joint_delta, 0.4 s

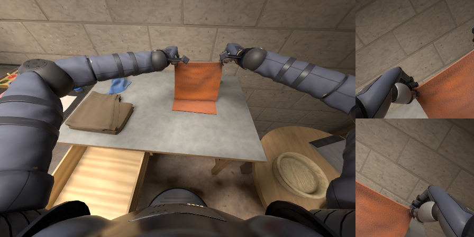R joints 91 50 -91 95 29 -42 77, 725 -227 1063, 55 14 -82, 84 -4 55, 0, tips 16 44 124, 20 53 126, 4 47 125, -12 47 122, -28 50 110. L joints 95 21 -101 80 26 -42 89, 746 4 1041, 51 -24 -83, -83 12 -54, 0, tips 14 -41 125, 22 -52 126, 2 -50 125, -13 -47 122, -28 -49 109. Torso joints 663. Base. Head 0 53. Camera 124 0 1367, 61 0 -80, 0 -100 0

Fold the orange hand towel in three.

R497503501507494496505501t504531483i498479490m501489494l500500500 L497504501508493495505501t506465481i496521490m503510494l500500500 B500500500 E500500
